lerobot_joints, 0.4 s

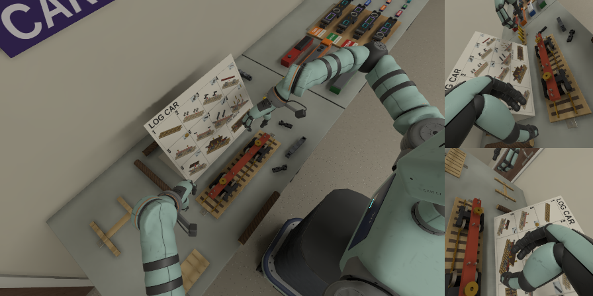R joints 85 63 -59 114 101 -72 45, 492 -80 1052, 3 3 -100, 67 74 4, 30, tips 13 18 104, 20 61 106, 6 61 105. L joints 67 74 -42 99 131 -83 -5, 510 240 1041, 0 0 -100, -40 92 0, 34, tips 13 -16 105, 20 -62 106, 5 -62 105. Torso joints 235. Base. Camera 281 330 1711, 33 -37 -87, -79 -61 -4
{"right_j1.pos": 84.7, "right_j2.pos": 62.9, "right_j3.pos": -59.1, "right_j4.pos": 114.1, "right_j5.pos": 100.6, "right_j6.pos": -71.7, "right_j7.pos": 44.9, "right_grip.pos": 37, "right_thumb_x.pos": 12.7, "right_thumb_y.pos": 18.1, "right_thumb_z.pos": 104.3, "right_index_x.pos": 20.2, "right_index_y.pos": 60.8, "right_index_z.pos": 105.8, "right_middle_x.pos": 5.8, "right_middle_y.pos": 60.9, "right_middle_z.pos": 105.2, "left_j1.pos": 66.8, "left_j2.pos": 74.1, "left_j3.pos": -42.1, "left_j4.pos": 99.1, "left_j5.pos": 131.2, "left_j6.pos": -82.7, "left_j7.pos": -5.0, "left_grip.pos": 42, "left_thumb_x.pos": 12.8, "left_thumb_y.pos": -16.0, "left_thumb_z.pos": 104.9, "left_index_x.pos": 20.3, "left_index_y.pos": -62.2, "left_index_z.pos": 105.5, "left_middle_x.pos": 5.2, "left_middle_y.pos": -62.2, "left_middle_z.pos": 105.4, "t1.pos": 234.5, "forward.pos": 0.0, "left.pos": 0.0, "turn_left.pos": 0.0}

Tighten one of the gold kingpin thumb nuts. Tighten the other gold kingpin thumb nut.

{"right_j1.pos": 84.0, "right_j2.pos": 63.7, "right_j3.pos": -58.6, "right_j4.pos": 114.1, "right_j5.pos": 101.2, "right_j6.pos": -71.1, "right_j7.pos": 43.7, "right_grip.pos": 38, "right_thumb_x.pos": 12.6, "right_thumb_y.pos": 18.1, "right_thumb_z.pos": 104.3, "right_index_x.pos": 20.2, "right_index_y.pos": 60.5, "right_index_z.pos": 105.8, "right_middle_x.pos": 5.8, "right_middle_y.pos": 60.9, "right_middle_z.pos": 105.2, "left_j1.pos": 67.6, "left_j2.pos": 73.5, "left_j3.pos": -42.6, "left_j4.pos": 99.3, "left_j5.pos": 130.6, "left_j6.pos": -82.9, "left_j7.pos": -4.0, "left_grip.pos": 42, "left_thumb_x.pos": 12.9, "left_thumb_y.pos": -16.0, "left_thumb_z.pos": 104.9, "left_index_x.pos": 20.3, "left_index_y.pos": -62.2, "left_index_z.pos": 105.5, "left_middle_x.pos": 5.2, "left_middle_y.pos": -62.2, "left_middle_z.pos": 105.4, "t1.pos": 234.5, "forward.pos": -4.0, "left.pos": 31.3, "turn_left.pos": -3.1}
